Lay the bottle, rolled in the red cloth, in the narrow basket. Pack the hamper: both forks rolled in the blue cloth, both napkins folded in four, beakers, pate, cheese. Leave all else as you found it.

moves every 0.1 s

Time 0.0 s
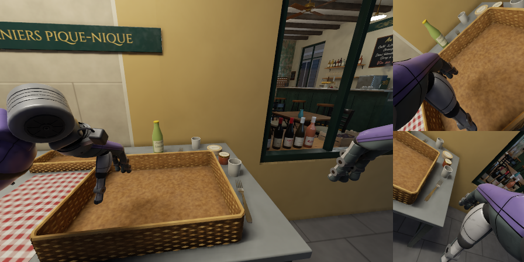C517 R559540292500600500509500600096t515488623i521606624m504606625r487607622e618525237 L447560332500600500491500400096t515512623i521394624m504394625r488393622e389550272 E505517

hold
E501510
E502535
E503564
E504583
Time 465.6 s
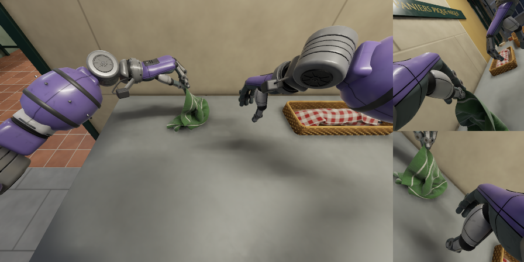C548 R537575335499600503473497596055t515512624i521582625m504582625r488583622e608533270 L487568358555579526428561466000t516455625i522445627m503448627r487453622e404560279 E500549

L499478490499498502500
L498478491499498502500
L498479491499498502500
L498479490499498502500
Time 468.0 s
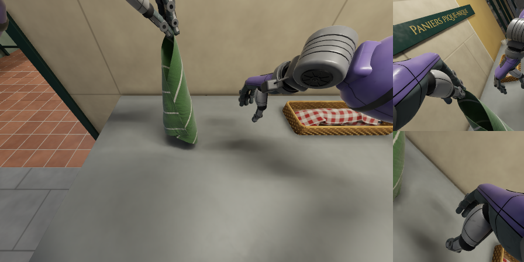C548 R537575335499600503473497596055t515512624i521582625m504582625r488583622e608533270 L484524335539588528429548449000t517454625i522444627m503448627r487453622e393531277 E500549

hold
hold
hold
hold
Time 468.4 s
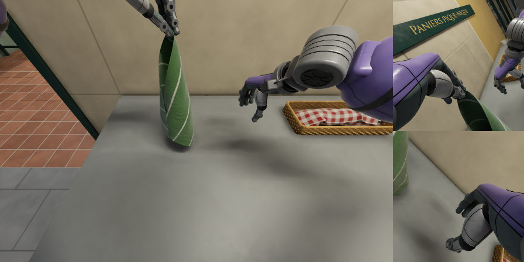C548 R537575335499600503473497596055t515512624i521582625m504582625r488583622e608533270 L484524335539588528429548449000t517454625i522444627m503448627r487453622e393531277 E500549

hold
hold
hold
hold
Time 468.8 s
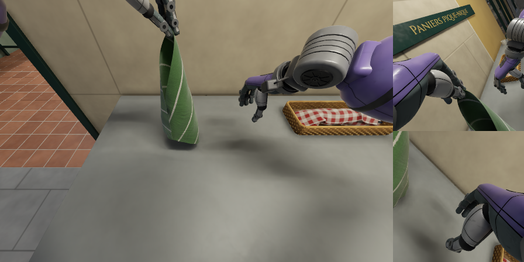C548 R537575335499600503473497596055t515512624i521582625m504582625r488583622e608533270 L484524335539588528429548449000t517454625i522444627m503448627r487453622e393531277 E500549

hold
hold
hold
hold
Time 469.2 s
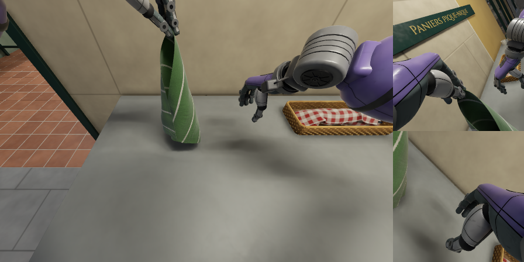C548 R537575335499600503473497596055t515512624i521582625m504582625r488583622e608533270 L484524335539588528429548449000t517454625i522444627m503448627r487453622e393531277 E500549

hold
hold
hold
hold
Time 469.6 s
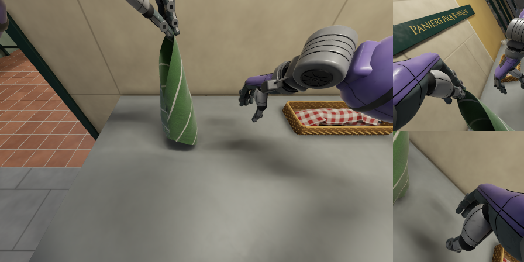C548 R537575335499600503473497596055t515512624i521582625m504582625r488583622e608533270 L484524335539588528429548449000t517454625i522444627m503448627r487453622e393531277 E500549

hold
hold
hold
hold
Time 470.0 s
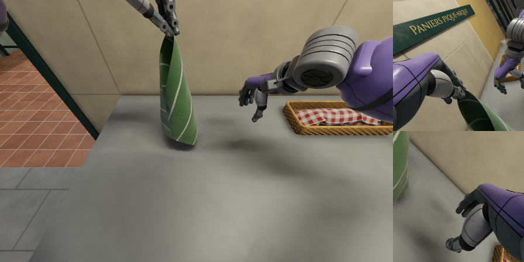C548 R537575335499600503473497596055t515512624i521582625m504582625r488583622e608533270 L484524335539588528429548449000t517454625i522444627m503448627r487453622e393531277 E500549

hold
hold
hold
hold
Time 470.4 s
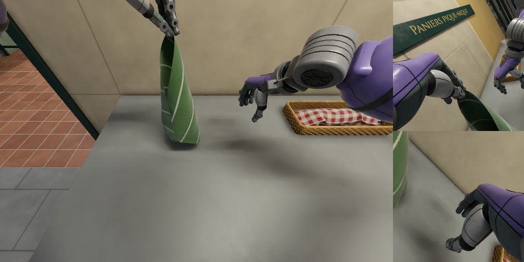C548 R537575335499600503473497596055t515512624i521582625m504582625r488583622e608533270 L484524335539588528429548449000t517454625i522444627m503448627r487453622e393531277 E500549

hold
hold
hold
hold
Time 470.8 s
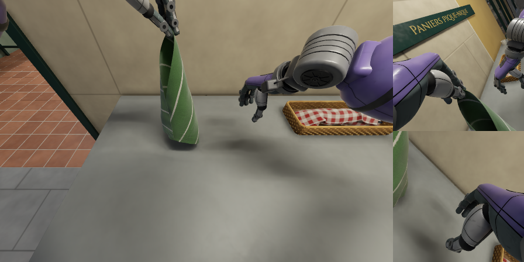C548 R537575335499600503473497596055t515512624i521582625m504582625r488583622e608533270 L484524335539588528429548449000t517454625i522444627m503448627r487453622e393531277 E500549

hold
hold
hold
hold
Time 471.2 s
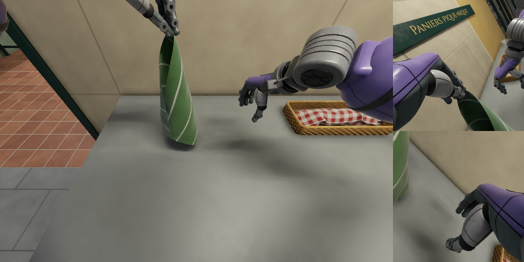C548 R537575335499600503473497596055t515512624i521582625m504582625r488583622e608533270 L484524335539588528429548449000t517454625i522444627m503448627r487453622e393531277 E500549

hold
R498499494501504505500t500505500i500496500m500496500r500495500 L501496499500499500500
R497499488502508511500i500495500m500495500 L503493498500498500500
R497499485503510513500t500505500i500495500m500495500r500495500 L504492497500498500500
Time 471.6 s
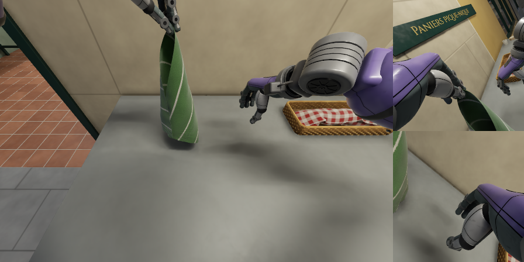C548 R536575332490599505481493598047t515516624i521578625m504578625r488578622e610534268 L485522335539588528430548448000t517454625i522444627m503448627r487453622e393530277 E500549

R497499485503510513500t500504500i500495500m500495500r500495500 L504492497500498500500
R495500486503509513500t500504500i500496500m500495500r500495500 L503492497500497500500
R495500486502509513500i500496500 L503493498e501492501
R496500486502509513500i500499500m500499500 L504492498500498500500
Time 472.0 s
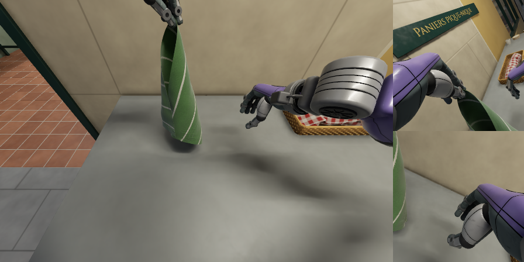C548 R533574326472595512497487599038t515520624i521573625m504573625r488573622e614536261 L486518334538588530431548446000t517454625i522444627m503448627r487453622e394527278 E500549

R497500486502510513500t500508499i500496500m500498500 L504492497500498500500
R496500485503510513500t500501500i501500500m500499500 L504492497500497500500
R496500486503510513500t500506499i500496499m500497499 L503492498
R496500489502508512500t500497500i500501500m500501500 L503492497500498500500
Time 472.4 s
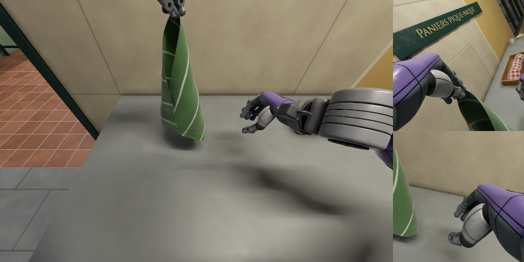C548 R531573321457588521514483598031t515525624i521570625m504571625r488573622e617538255 L488515333537588531433548443000t517454625i522444627m503448627r487453622e395525279 E500549

R497501493501505508500m500501500 L503493497500498500500
Rt500497501 L502496498
R500500500
L500500501
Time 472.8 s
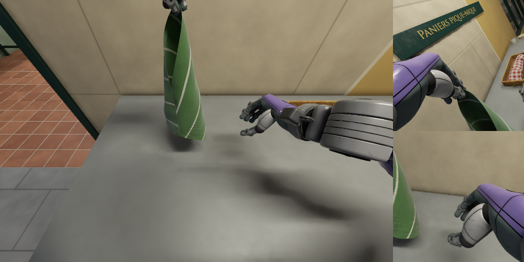C548 R530573320453585523518484597036t515522624i521572625m504572625r488573622e618539253 L488513332536588531434548442000t517454625i522444627m503448627r487453622e396523280 E500549

hold
hold
hold
hold
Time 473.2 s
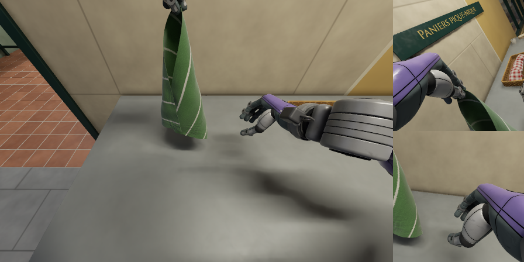C548 R530573320453585523518484597036t515522625i521572625m504572625r488573622e618539253 L488513332536588531434548442000t517454625i522444627m503448627r487453622e396523280 E500549

hold
hold
hold
hold
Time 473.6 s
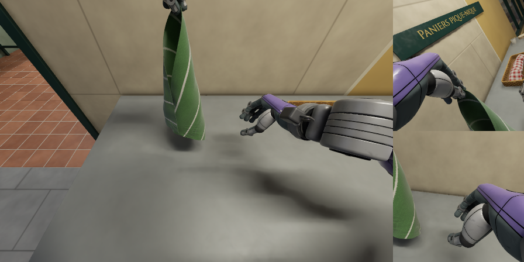C548 R530573320453585523518484597036t515522625i521572625m504572625r488573622e618539253 L488514332536588531434548442000t517454625i522444627m503448627r487453622e396523280 E500549

hold
hold
hold
hold
